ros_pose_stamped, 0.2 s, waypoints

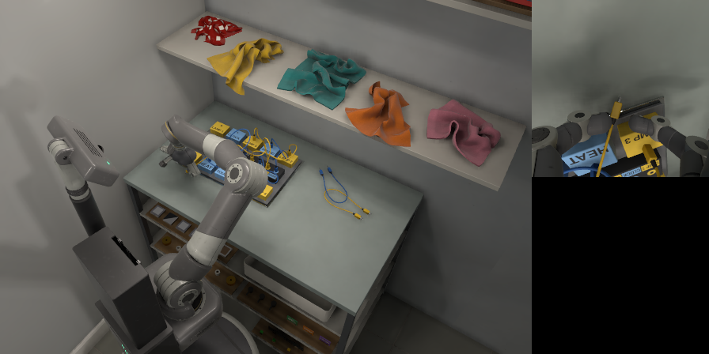R 412 441 39, 17 21 -96, 4 98 22, 20, tips 0 -23 158, 30 124 157, 0 20 160, -30 124 157. Base. Camera -233 -691 1381, 46 48 -74, 73 -69 0
pose: {position: {x: 0.4121, y: 0.4412, z: 0.0387}, orientation: {x: 0.027, y: 0.990, z: 0.108, w: 0.085}}
gripper: {position: 0.0200}
thumb: {thumb_x: 0.0000, thumb_y: -0.0229, thumb_z: 0.1581}
index: {index_x: 0.0303, index_y: 0.1244, index_z: 0.1569}
middle: {middle_x: 0.0000, middle_y: 0.0204, middle_z: 0.1598}
ring: {ring_x: -0.0303, ring_y: 0.1243, ring_z: 0.1567}
base: {forward: 0.0000, left: 0.0000, turn_left: 0.000}

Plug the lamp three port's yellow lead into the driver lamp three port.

pose: {position: {x: 0.4121, y: 0.4398, z: 0.0356}, orientation: {x: 0.028, y: 0.990, z: 0.107, w: 0.082}}
gripper: {position: 0.0207}
thumb: {thumb_x: 0.0000, thumb_y: -0.0227, thumb_z: 0.1587}
index: {index_x: 0.0303, index_y: 0.1242, index_z: 0.1570}
middle: {middle_x: 0.0000, middle_y: 0.0204, middle_z: 0.1601}
ring: {ring_x: -0.0303, ring_y: 0.1241, ring_z: 0.1569}
base: {forward: 0.0000, left: 0.0000, turn_left: 0.001}
